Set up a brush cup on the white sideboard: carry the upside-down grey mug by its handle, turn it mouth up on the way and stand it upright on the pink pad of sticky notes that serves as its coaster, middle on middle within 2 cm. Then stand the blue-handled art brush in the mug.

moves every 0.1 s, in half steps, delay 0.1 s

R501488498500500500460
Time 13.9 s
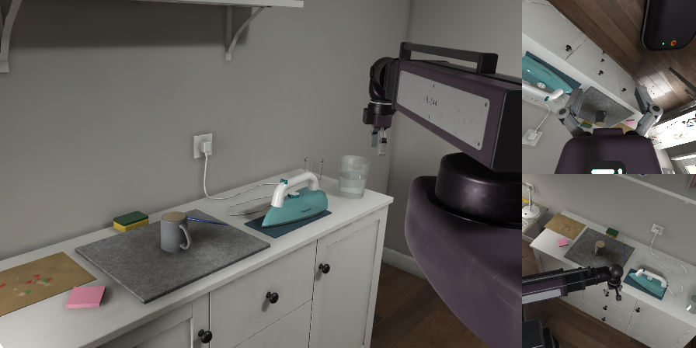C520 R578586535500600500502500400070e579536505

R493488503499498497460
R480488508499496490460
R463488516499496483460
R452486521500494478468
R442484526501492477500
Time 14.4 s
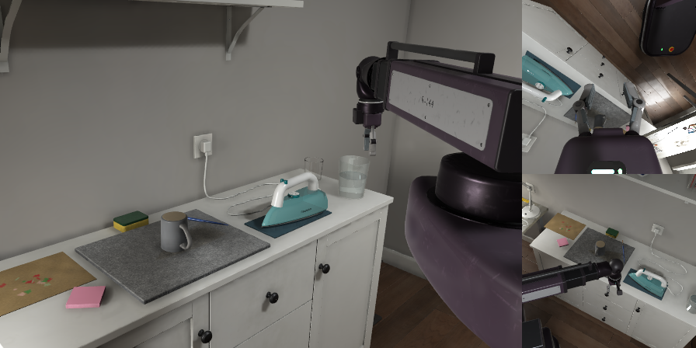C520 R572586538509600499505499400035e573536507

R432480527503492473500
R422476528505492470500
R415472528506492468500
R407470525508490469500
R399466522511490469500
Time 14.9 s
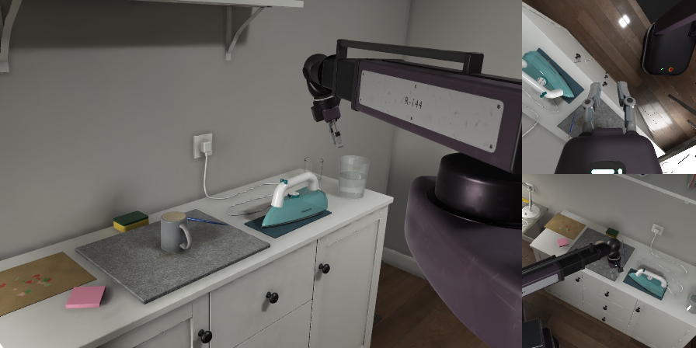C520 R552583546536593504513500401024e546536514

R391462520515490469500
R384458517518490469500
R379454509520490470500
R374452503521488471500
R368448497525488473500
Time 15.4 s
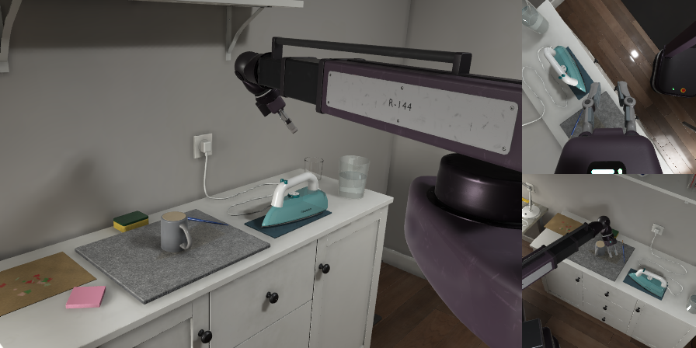C520 R520575551560577522523509403024e509536515

R366446489526488474500
R365444480527488477500
R366444474528488480500
R368444468529488481500
R369444462530488484500
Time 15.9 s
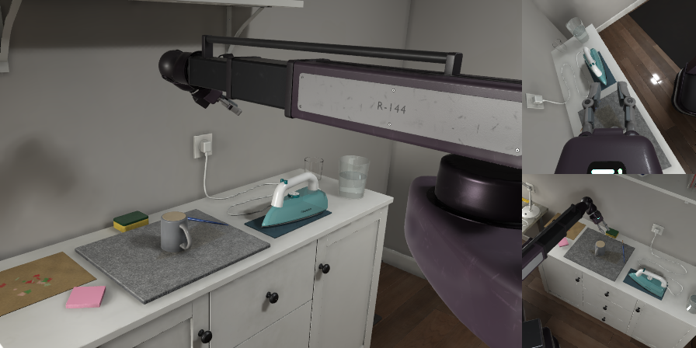C520 R483563548571554545538525411024e470536504

R378446456528490487500
R389450454527490489500
R406456457523490491500
R424462462519492493500
R453472474512496496500
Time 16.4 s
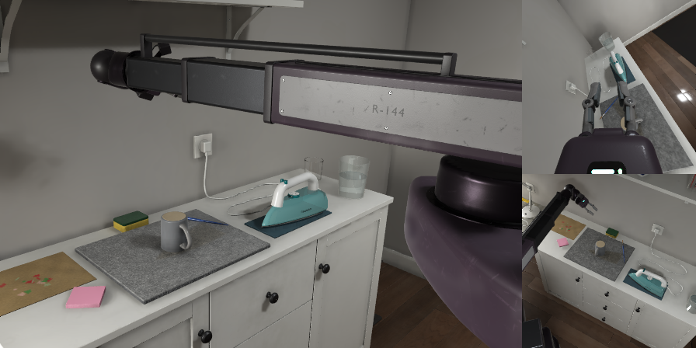C520 R452553537571533563549540423024e440536489

R483482489
hold
R506490499
hold
hold
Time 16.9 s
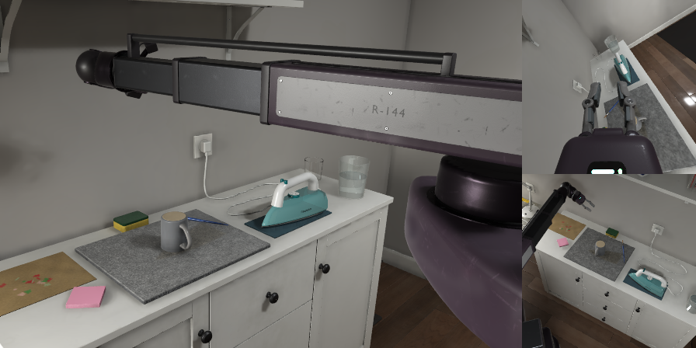C520 R447551535571529564551542425024e435536485

hold
R504494498
R504502498e496510531
R501510498e496520531
R501516498e496528531
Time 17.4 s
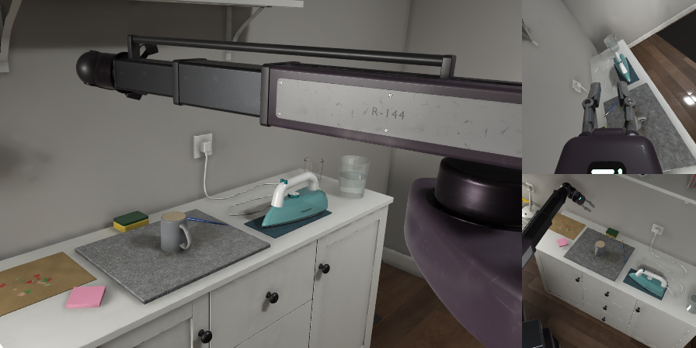C520 R447553535571529564551542425024e435536485

R502522497e496532531
R502528497e497538529
R502536497e496542531
R501542498e498544532
R503548499e498544532
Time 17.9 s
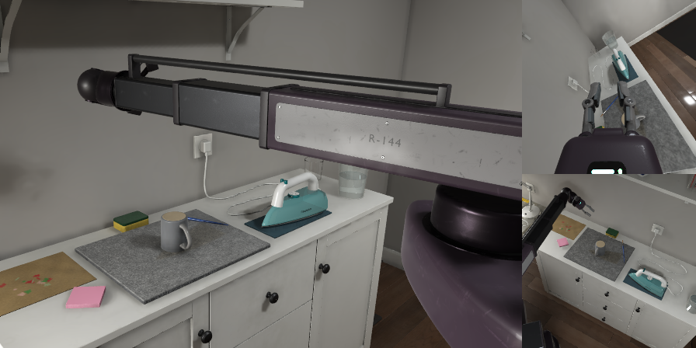C520 R447563535571530564551542425024e435546485

R504544498e499544531
R502540497e497544529
R501540496e496544528
R502544497e497544529
R501542498e497544529
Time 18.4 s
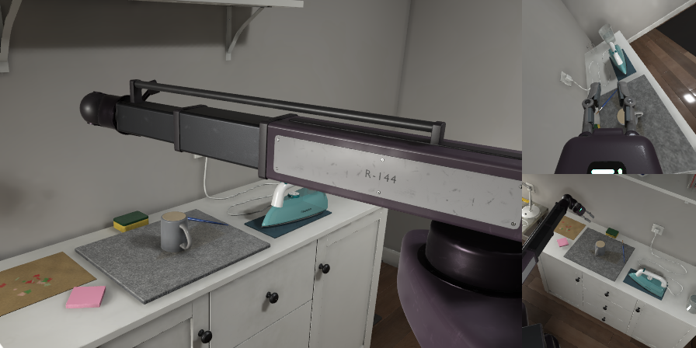C520 R447576535570531564550542425024e435558486

R503540499e497544529
R502540497e499544528
R502542497e499544528
R502542497e497544527
R501542498e499544528
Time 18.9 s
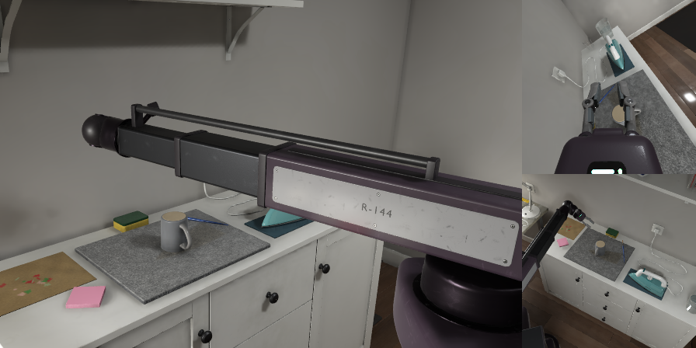C520 R447588535570531564550542424024e435571486

R501542498e499544528
R501542498e499544528
R502540497e497544527
R502540497e498544525
R502540497e500544526
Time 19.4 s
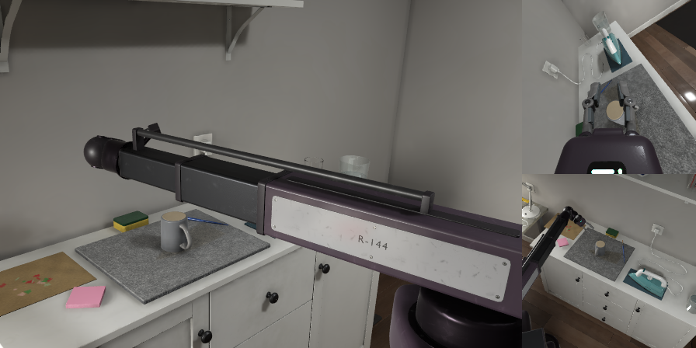C520 R447601535570531564550542425024e435583486

R503542499e499544528
R503542499e499544528
R501540498e498544525
R502540497e498544525
R502542497e498544525
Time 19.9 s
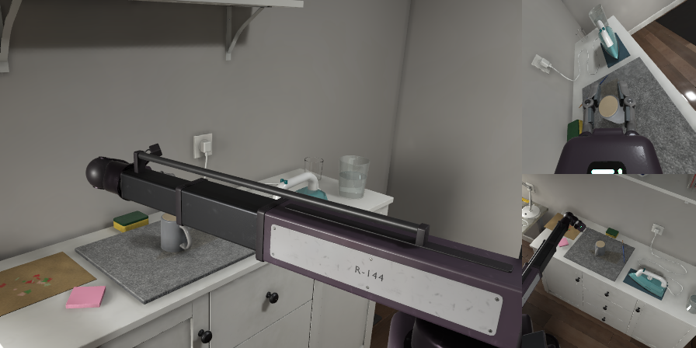C520 R447613535570531564550542425024e435596486

R501540498e498544525
R501540498e498544525
R501542498e498544525
R502542497e499544523
R502540497e499544523
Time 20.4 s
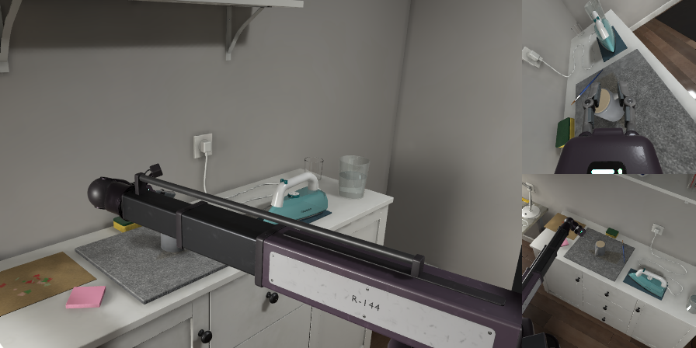C520 R447626535570531564550542424024e435608486

R501540498e499544523
R501540498e498544525
R503540499e499544523
R502536497e497544522
R501530498e497544522
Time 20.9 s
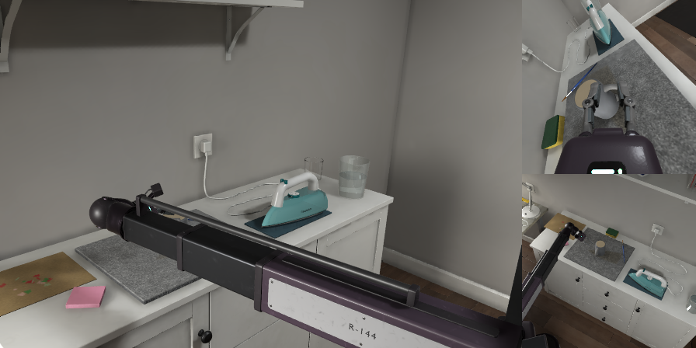C520 R447638535570531564550542425024e435621486

R501522498e497536522
R503512499e497522522
R502502497e498512521
R501496498e497506522
hold
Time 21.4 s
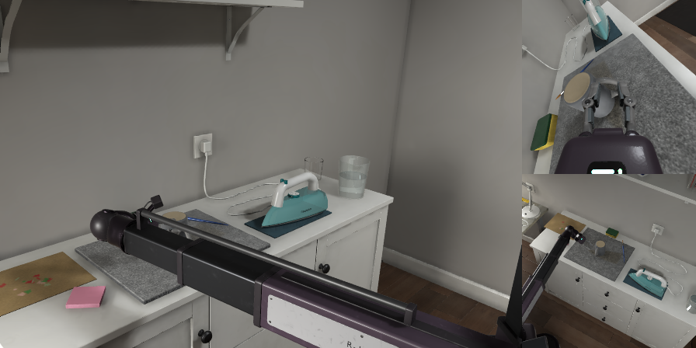C520 R447644535571529564551542425024e435629486

hold
hold
R502492497
R502504497e498514521
R501520498e497532522
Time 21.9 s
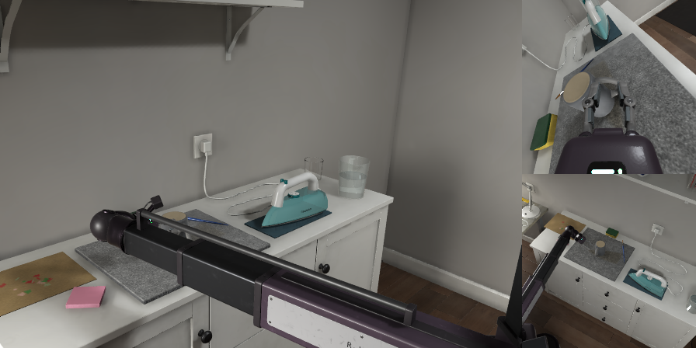C520 R447645535571529564551542425024e435629486

R501536498e499542523
R501542498e499544523
R503542499e499546523
R503536499e498544521
R501522498e497536519
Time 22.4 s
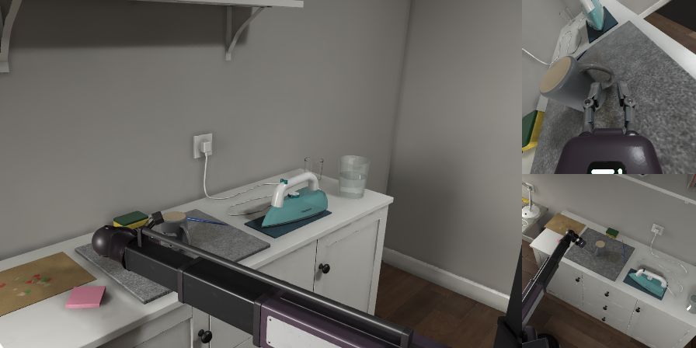C520 R447657535571530564551542425024e435640487

hold
hold
hold
hold
R511494498499488502500
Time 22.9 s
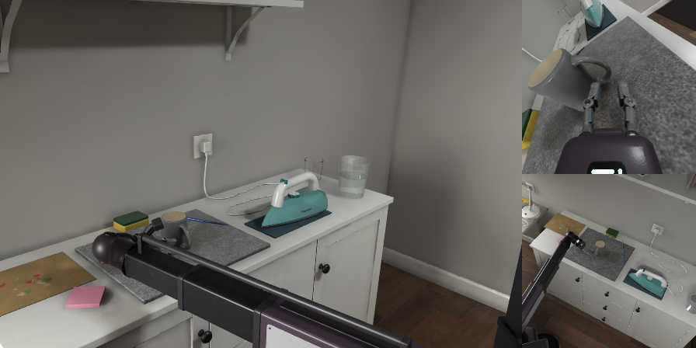C520 R447659535571529564551542425024e434644486

R519496500498480503500
R525498509498486503500
R523500523498494503500
R521500526498496503500
R523498523497496505500
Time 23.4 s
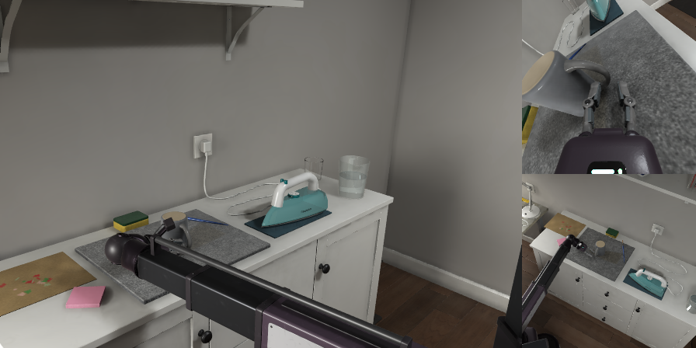C520 R452661539563532571557542430024e442644486

R520496518
R515496514498498503500
R510496511
R508494505
R504492501500500500500
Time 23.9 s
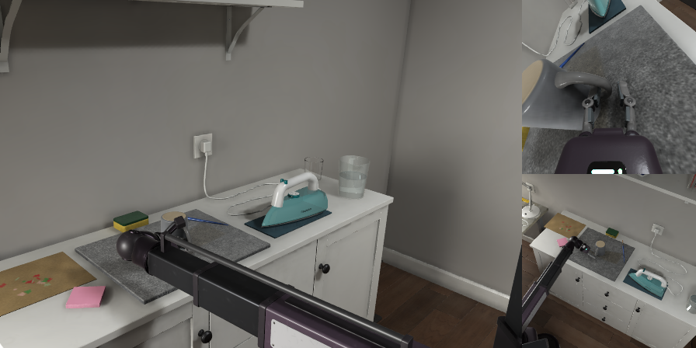C520 R456662543561535571557542430024e447644490

R503490499
hold
hold
R501490498499500502476
hold
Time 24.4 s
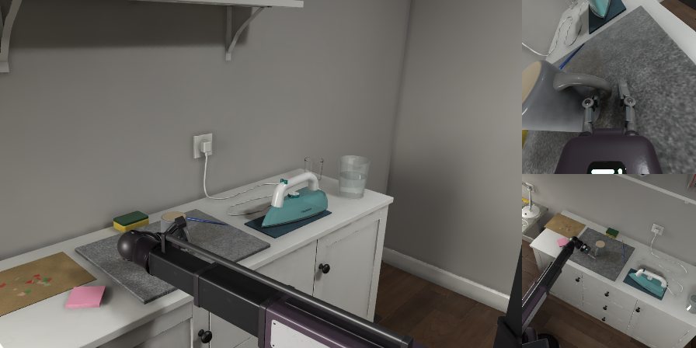C520 R456663543561535571558542430024e447644490

hold
hold
hold
hold
hold
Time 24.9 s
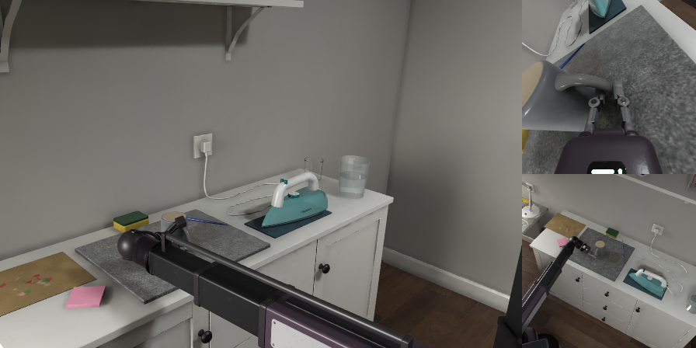C520 R456662543561535571557543430010e447644490

hold
R501488498
R501474498e496484524
R502456497e497466522
R502440497e496456521
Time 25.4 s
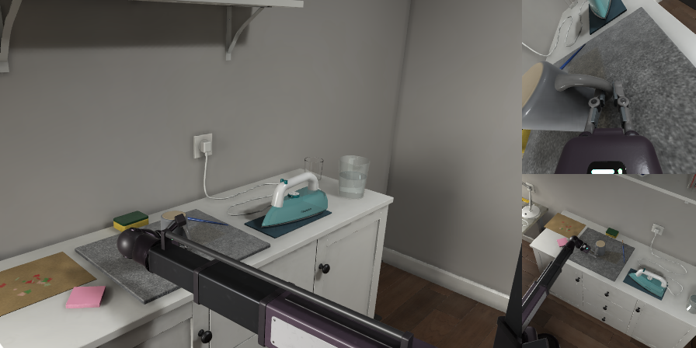C520 R456660543561536571557542430010e447643490

R502436497e496454521
R501442498e496456521
R501452498e497464522
hold
R501486498502500501500
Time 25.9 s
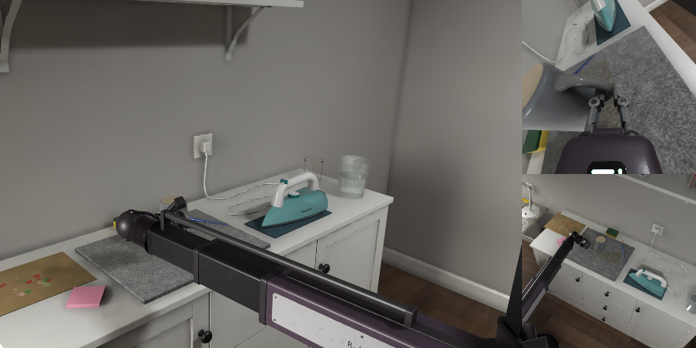C520 R456649543561536571557542430010e447630490

hold
hold
hold
R488496504502490508500
R472504513499478516500
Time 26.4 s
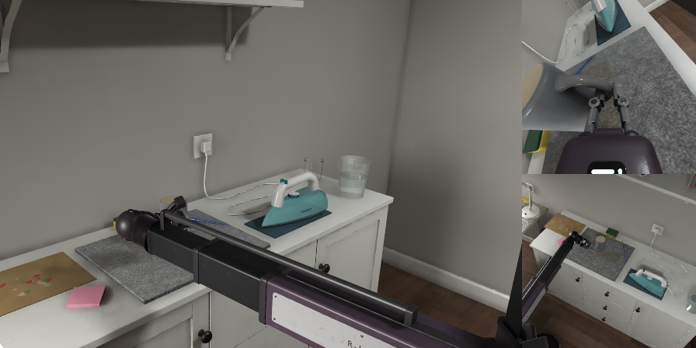C520 R456649543560536571558542430010e447630490

R457512515497470522500
R446514513497464527500
R436516506495460533500
R431516500494458539500
R424514491491458542500
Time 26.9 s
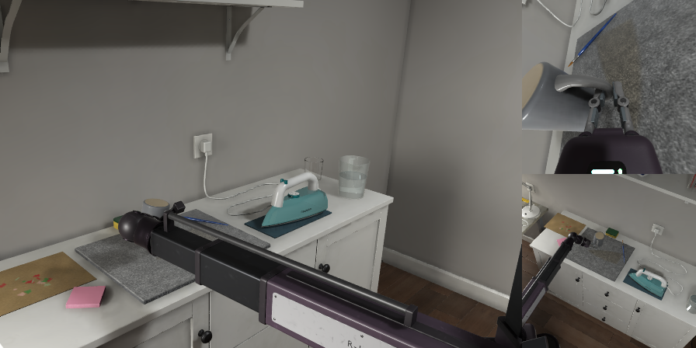C520 R442655547526548584566555448010e450630488

R422512480488458544500
R423510468484460547500
R426504459483462548500
R429496451479466551500
R435488446477470554500
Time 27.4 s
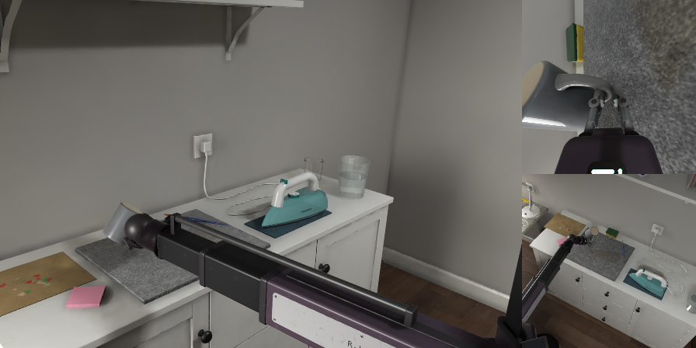C520 R421660541473558577555575462010e454630485

R444480444475476553500
R451472444474480555500
R457462445473484556500
R466456449471490555500
R474452452467494555500
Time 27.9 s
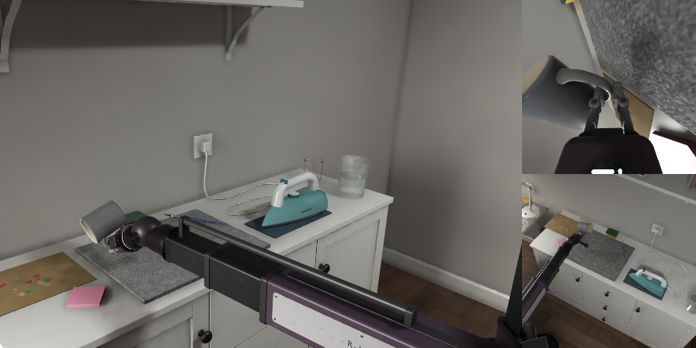C520 R406656527433550555522584450010e459630482

R480450454462496554500
R488452456459498552500
R492454457455500547500
R495458456449498545500
R497460453444496542500
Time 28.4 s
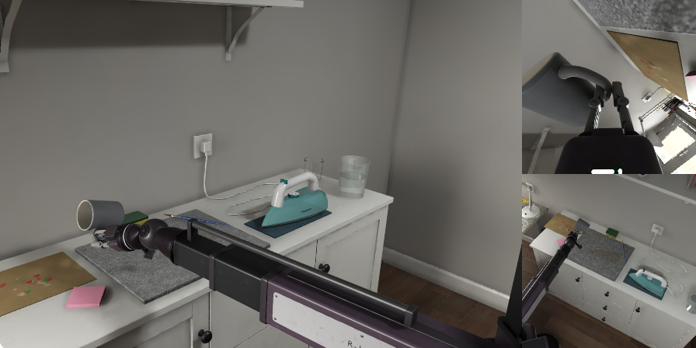C520 R402647516413531539487561422010e464630478

R499462447437492538500
R500464438434488535500
R503464433431482532500
R505464427432474527500
R510460423435470522500
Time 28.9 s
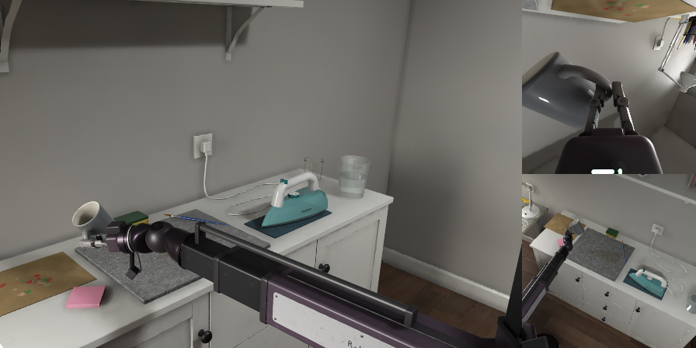C520 R401640501402517515485499401010e469631475

R513458422440468518500
R518460426445466514500
R521462432452466511500
R521466442461470508500
R521470454472476506500
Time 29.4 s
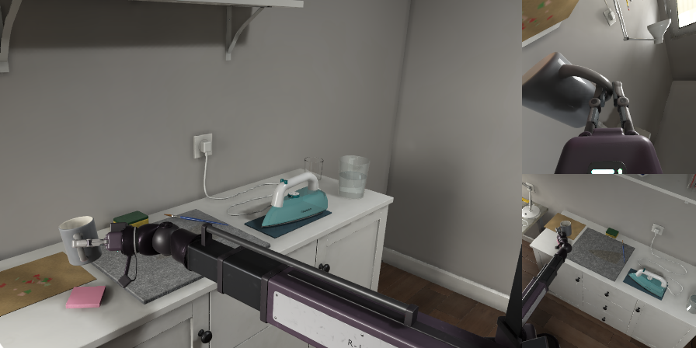C520 R404632482402501481516449415010e473630472

R513480473485486505500
R505488489496494502500
hold
hold
hold
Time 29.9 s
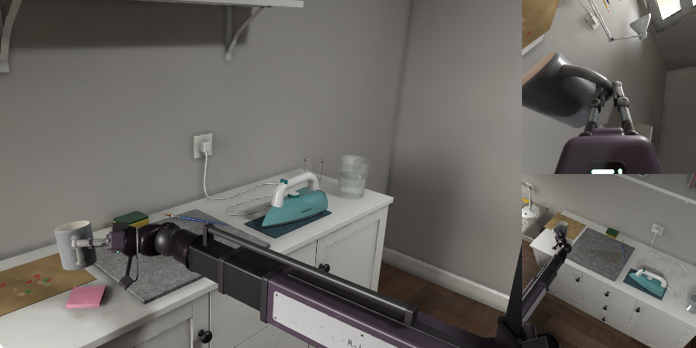C520 R406629477404496472525441423010e474630472

R504502498e497510522
R504518498e497526522
R501534498e496540524
R501544498e495544523
R501548498e497546522
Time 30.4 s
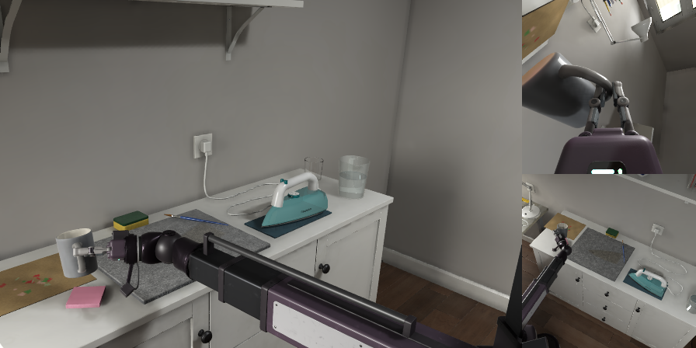C520 R406636477404497472524441423010e474635472

R502544497e497544522
R501540498e497544522
R501530498e497544522
R503512499
hold
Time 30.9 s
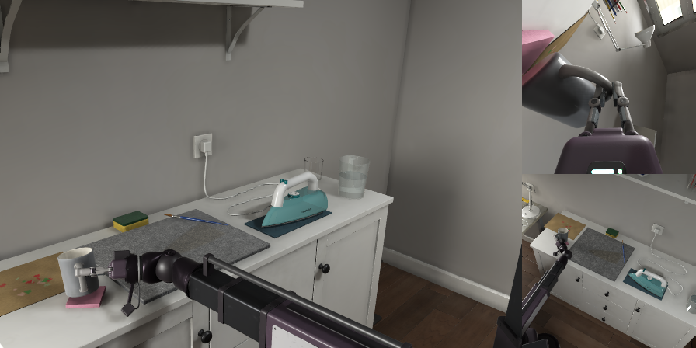C520 R406648477404496472525442423010e474648472

R502490497500500500500
hold
hold
R505494496498496499500
R508498496494494494500
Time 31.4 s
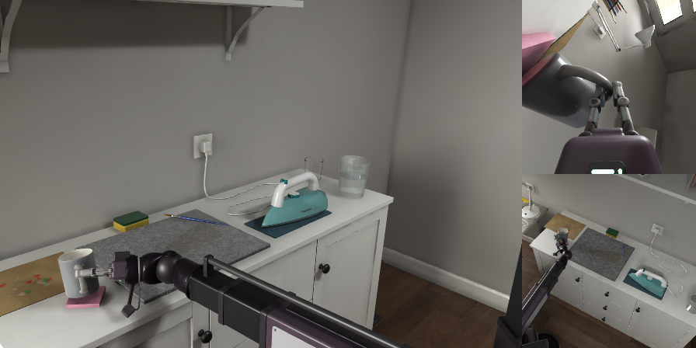C520 R406648477404497472525441423010e474648472

R510504492492492490500
R511508490490490486500
R511510490488490485500
R510508492488492485500
R507506493489494488500
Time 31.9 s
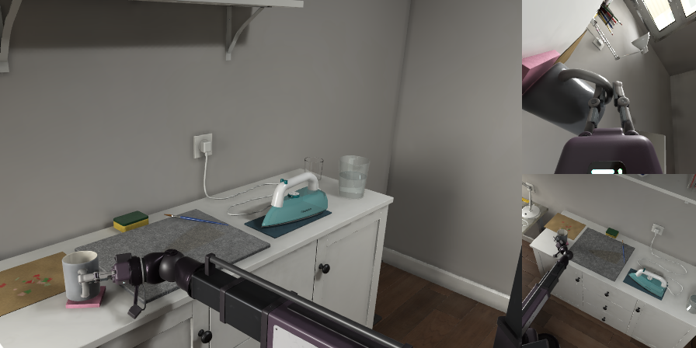C520 R409650475407502464525433430011e474648473

R505502496492496490500
R504498498
hold
hold
R501496498495500497512
hold
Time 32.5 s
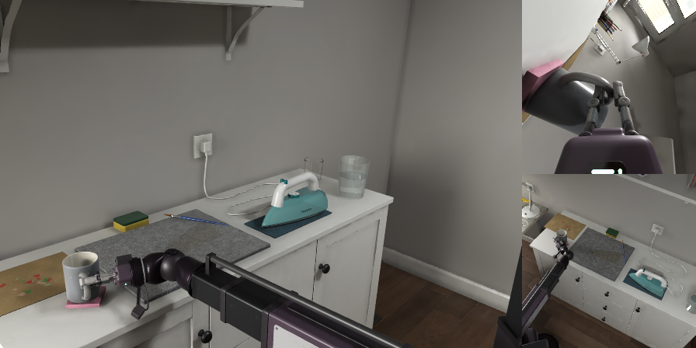C520 R409652474408505462524430433012e475648474

hold
hold
R501492498500500500500
hold
R506492499
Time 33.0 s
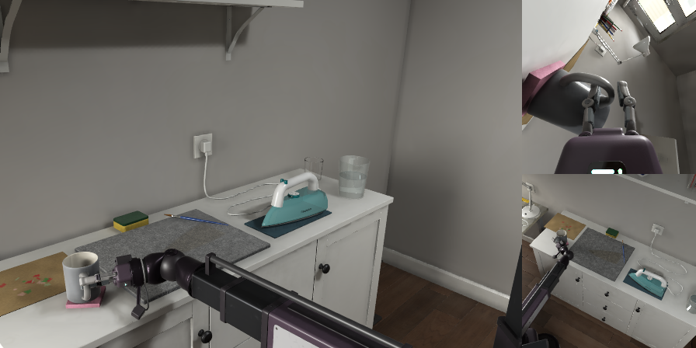C520 R409652475408506461523429434024e475648474

R512492503
R522492507
R531492511
R537490512
R538490515
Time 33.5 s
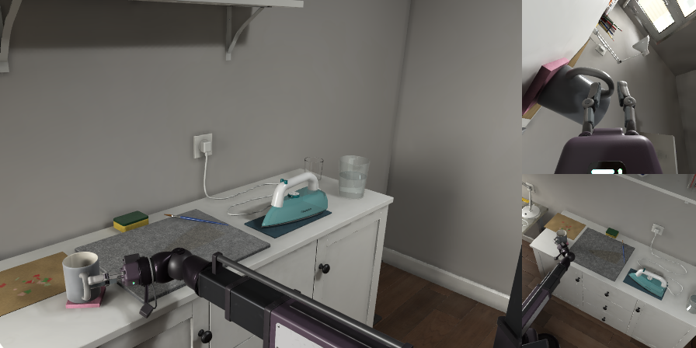C520 R415652477408506461523429434024e478648475

R531490511499500502500
R522490507
R512492503
hold
hold
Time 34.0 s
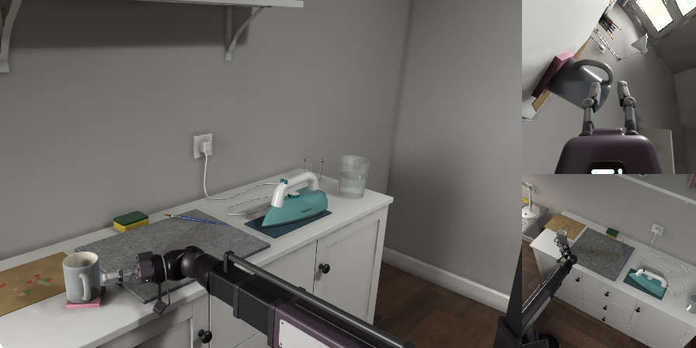C520 R421652479408505461524428434024e485648477

hold
R501490498
R501482498e497490519
R501468498e497476519
R501456498e497464519
R501446498e498460521
R501438498e498456521
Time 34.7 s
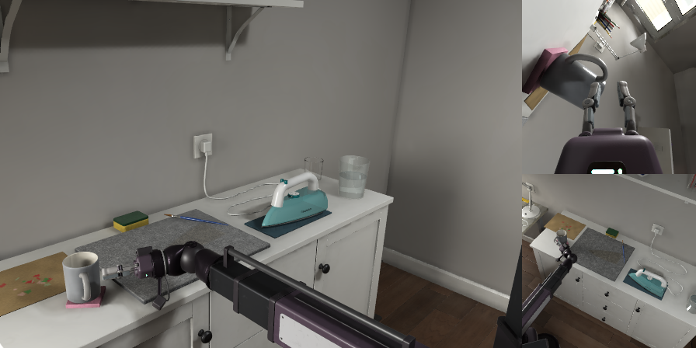C520 R420647479408505461524428435024e484644477

R502434497e498454521
R502440497e498456521
R501440498e497456522
R503442499e497456522
R503440499e497456522
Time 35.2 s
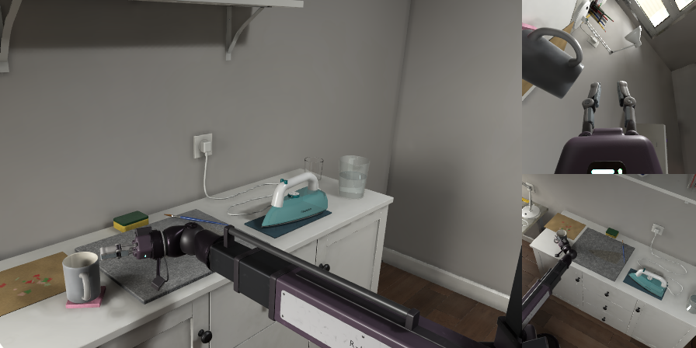C520 R420634479408503461525428435024e484632477

R501442498e497456522
R501442498e497456522
R502442497e497456522
R502442497e497456522
R501440498e496456524
